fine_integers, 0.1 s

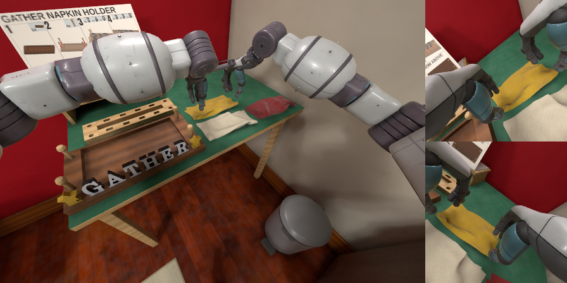R 863 -256 87, 0 0 -100, 91 40 0, 40, tips 21 27 153, 30 88 154, 6 88 154. L 810 -88 87, 1 -1 -100, -99 -17 -1, 41, tips 21 -27 153, 30 -88 155, 6 -88 154. Base. Camera 257 -18 457, 65 -15 -75, -23 -97 0
86268,-25613,8707,-17131,-26289,-42,4036,2136,2750,15308,2975,8844,15438,567,8807,15443,80966,-8800,8671,23989,-20281,129,4065,2140,-2744,15315,3001,-8850,15489,605,-8850,15430,0,0,0

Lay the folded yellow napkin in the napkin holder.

86266,-25638,8547,-17132,-26289,-50,4020,2173,2732,15320,2979,8852,15436,572,8749,15438,81008,-8834,8507,23991,-20289,112,3868,2138,-2945,15315,3000,-8653,15488,607,-8703,15428,-6,9,2
